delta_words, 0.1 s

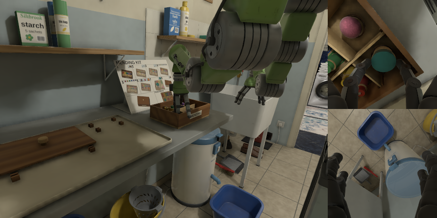R 518 269 1049, 0 100 0, -100 0 -7, 126, tips 18 -74 147, 18 74 147, -18 74 147, -18 -74 147. L 91 272 814, 9 100 -1, 8 -2 -100, 126, tips 18 104 128, 18 -104 128, -18 -28 155, -18 35 156. Base. Camera 331, 1 31 95, 100 -5 0

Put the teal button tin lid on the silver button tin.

R right 0 L down 2 tipaway 0i500500500m500504499r500496500 B500500500
